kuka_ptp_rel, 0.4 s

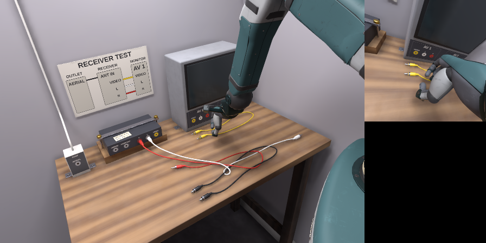R joints 34 56 106 -21 26, 556 -303 41, 22 16 -96, 58 -81 0, 12, tips 18 28 107, 17 66 108, 6 43 74. Torso joints 717. Camera 151 368 568, 54 -66 -52, -80 -59 -8

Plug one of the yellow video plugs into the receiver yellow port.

PTP_REL {A1 -0.92, A2 3.01, A3 -4.28, A4 1.05, A5 -0.07}
GRIP(12.1)
